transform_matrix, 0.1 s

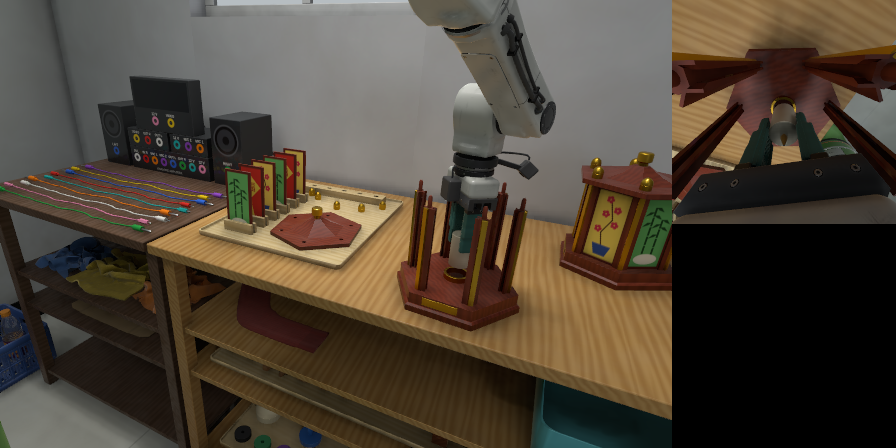R 556 -433 109, -1 0 -100, -81 -59 0, 34. Base. Camera -140 -537 415, 82 42 -39, 46 -89 3
matrix: 0.590 -0.808 -0.006 0.556 -0.808 -0.590 0.000 -0.433 -0.004 0.005 -1.000 0.109; gripper: 0.034
base: 0.000 0.000 0.000

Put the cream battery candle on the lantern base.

matrix: 0.590 -0.808 -0.005 0.557 -0.808 -0.590 -0.001 -0.433 -0.002 0.004 -1.000 0.095; gripper: 0.025
